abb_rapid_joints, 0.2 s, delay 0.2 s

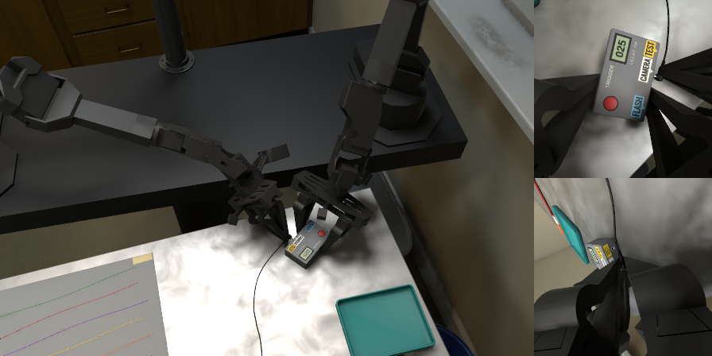R joints 72 52 57 -43 33 -28, 345 164 20, 56 52 -65, -52 -39 -76, 6. L joints 37 5 132 27 14 143, 362 215 13, 34 -40 -85, -76 -65 0, 49. Camera 808 79 861, -58 7 -81, 17 98 -3
T_ROB_R: MoveAbsJ [72.1,51.7,57.1,-43.2,33.3,-28.1], vmax, fine, tool0;
T_ROB_R: g_MoveTo 5.6;
T_ROB_L: MoveAbsJ [36.7,4.7,131.7,27.5,14.3,142.7], vmax, fine, tool0;
T_ROB_L: g_MoveTo 49.2;

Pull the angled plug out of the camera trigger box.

T_ROB_R: MoveAbsJ [71.9,52.7,55.2,-41.8,33.4,-30.2], vmax, fine, tool0;
T_ROB_R: g_MoveTo 1.2;
T_ROB_L: MoveAbsJ [36.0,4.7,131.7,27.7,14.9,142.2], vmax, fine, tool0;
T_ROB_L: g_MoveTo 44.4;
